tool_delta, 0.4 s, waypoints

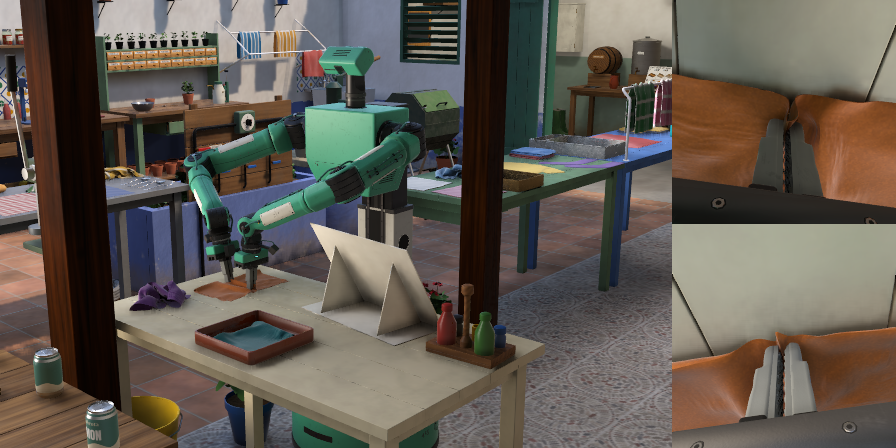R -368 871 2805, 18 97 -16, 68 -1 74, 3. L -286 872 2728, -4 100 5, -68 1 -74, 3. Base. Camera 887, 0 24 97, 100 1 0

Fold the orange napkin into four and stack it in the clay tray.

R496500482500500500502 L499500481500500500502 B500500500
